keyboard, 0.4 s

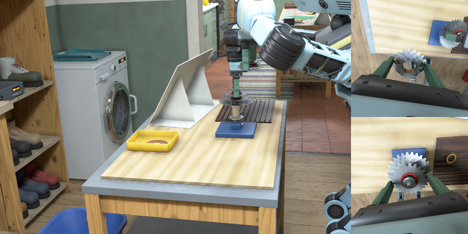R 213 459 1734, 0 100 0, 8 0 100, 88. L 232 310 1509, 1 100 0, 39 -1 92, 80. Base. Camera 640, -2 30 95, 100 5 0

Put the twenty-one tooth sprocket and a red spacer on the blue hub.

R> f10 x10 L> x10
